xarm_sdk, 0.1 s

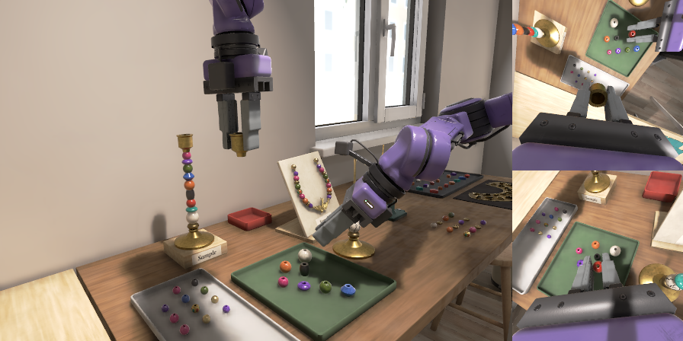R 480 136 88, 65 27 -71, 38 -92 0, 20. L 551 263 268, 0 0 -100, -99 -12 0, 30. Base. Camera 192 621 332, 66 -72 -22, -74 -67 -5
right.set_servo_cartesian([479.6, 135.8, 88.1, 179.7, -44.6, 22.7])
right.set_gripper_position(178)
left.set_servo_cartesian([550.6, 263.3, 267.7, -179.9, -0.1, -83.2])
left.set_gripper_position(269)
base.move(0.0, 0.0, 0.0)

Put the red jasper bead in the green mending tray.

right.set_servo_cartesian([478.2, 138.3, 34.9, 180.0, -45.0, 23.9])
right.set_gripper_position(144)
left.set_servo_cartesian([550.4, 263.0, 267.9, -179.9, 0.0, -83.2])
left.set_gripper_position(0)
